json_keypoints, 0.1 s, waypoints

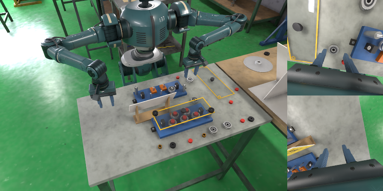R 421 -342 992, 1 1 -100, -17 -99 -1, 45. L 298 186 918, -1 0 -100, -1 -100 0, 54. Base. Camera 1042 -352 1656, -66 21 -72, 33 94 -3
{"right": {"points": [419.6, -343.3, 1112.1, 426.3, -310.2, 992.5, 415.3, -374.0, 991.8]}, "left": {"points": [298.3, 186.1, 1038.1, 297.4, 148.7, 918.2, 297.8, 222.9, 918.0]}, "base": [0.0, 0.0, 0.000]}

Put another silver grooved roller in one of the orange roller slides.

{"right": {"points": [419.7, -343.5, 1113.4, 426.5, -310.5, 993.8, 415.5, -374.3, 993.1]}, "left": {"points": [295.9, 191.4, 1029.6, 295.1, 154.8, 909.4, 295.3, 229.0, 909.7]}, "base": [-0.5, 0.1, 0.000]}
